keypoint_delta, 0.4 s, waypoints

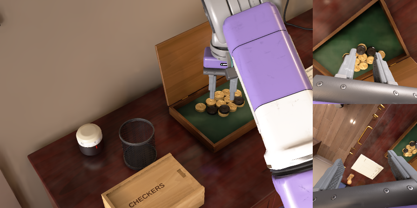R 386 417 581, 0 100 0, -99 0 16, 94. L 124 650 720, 0 100 -1, -99 0 16, 38. Camera 743, -4 68 73, 100 6 0

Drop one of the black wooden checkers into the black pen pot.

R500500500 L514531509500500503500500503
